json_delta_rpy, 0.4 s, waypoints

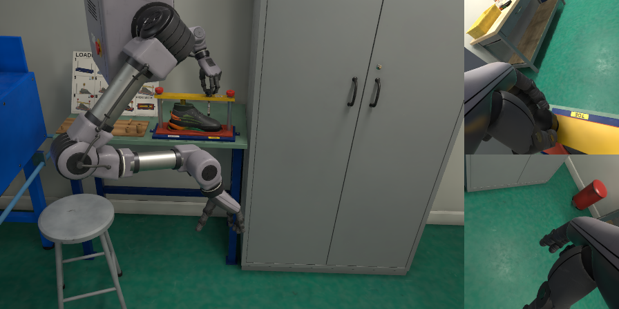R 142 -299 883, -28 -9 -96, 96 6 -29, 96, tips 15 -12 123, 26 105 124, 5 106 125, -16 106 122, -40 102 103. L 419 417 992, 1 1 -100, -29 96 1, 28, tips 16 -25 124, 22 -68 125, 5 -69 125, -12 -43 55, -28 -40 51. Base. Camera -258 -1154 1691, 39 76 -51, 90 -43 4

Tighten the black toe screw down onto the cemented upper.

{"right": {"position": {"x": 0.7, "y": -0.4, "z": 0.2}, "rotation": {"roll": 0.1, "pitch": 0.0, "yaw": 0.0}, "thumb": {"thumb_x": 0.0, "thumb_y": 0.1, "thumb_z": 0.0}, "index": {"index_x": 0.0, "index_y": -0.1, "index_z": 0.0}}, "left": {"position": {"x": 1.6, "y": -0.7, "z": 0.0}, "rotation": {"roll": -0.8, "pitch": 0.3, "yaw": -28.3}, "grip": 0.16, "thumb": {"thumb_x": -0.6, "thumb_y": 0.1, "thumb_z": 0.0}, "index": {"index_x": 0.0, "index_y": -0.1, "index_z": -0.8}, "middle": {"middle_x": 0.0, "middle_y": -0.9, "middle_z": 0.0}, "ring": {"ring_x": 0.2, "ring_y": -0.1, "ring_z": 0.0}, "little": {"little_x": 0.2, "little_y": -0.1, "little_z": -0.1}}, "base": {"forward": 0.1, "left": 0.0, "turn_left": 0.0}}
